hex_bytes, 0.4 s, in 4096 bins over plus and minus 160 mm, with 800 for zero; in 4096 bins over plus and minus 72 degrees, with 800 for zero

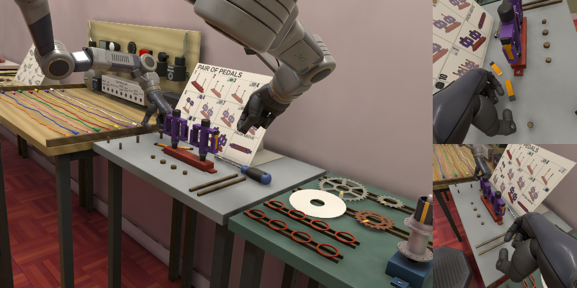R 69 211 776, -47 88 2, 4 0 100, 5, tips 17 33 106, 18 61 108, 7 43 74, -10 40 66, -22 39 60. L -181 351 1182, -22 95 -20, -95 -16 28, 17, tips 17 -24 106, 17 -68 108, 6 -44 74, -10 -40 66, -22 -39 60. Base. Camera 390, 3 30 95, 100 -9 0

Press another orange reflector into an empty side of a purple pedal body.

800800800800800800F1C80080080080080080080080080080080080080080080080C7DA81E8C1852675D767F780C8027FD81C8018008018148007F47FE800800800800800800
